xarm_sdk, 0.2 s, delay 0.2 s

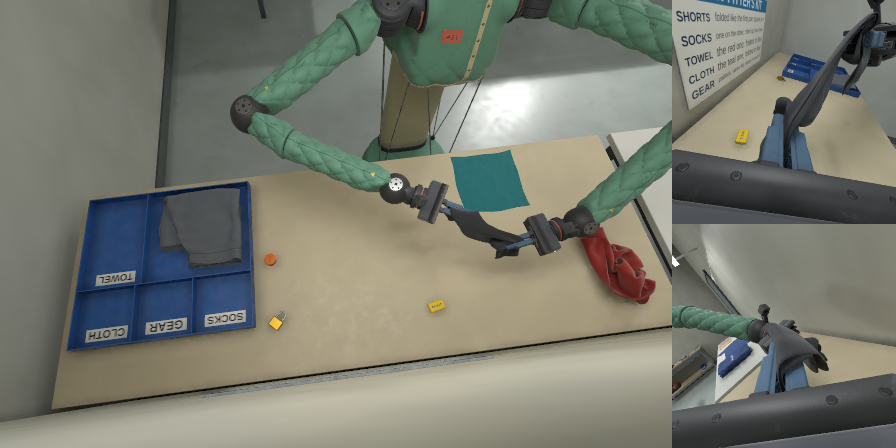R 746 -138 341, 51 86 -1, 81 -48 -34, 5. L 823 -5 251, 13 -97 -19, -99 -13 0, 4. Base. Camera 1086 -523 1237, -37 3 -93, 13 99 -2
right.set_servo_cartesian([746.0, -137.8, 340.8, -91.6, -70.2, -28.9])
right.set_gripper_position(40)
left.set_servo_cartesian([822.7, -4.8, 250.6, 179.7, -78.8, -82.1])
left.set_gripper_position(31)
base.move(0.0, 0.0, 0.0)

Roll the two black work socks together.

right.set_servo_cartesian([745.8, -139.6, 341.5, -91.3, -70.5, -29.5])
right.set_gripper_position(0)
left.set_servo_cartesian([827.5, 8.4, 309.8, 178.0, -81.7, -88.5])
left.set_gripper_position(0)
base.move(0.0, -0.1, 0.0)
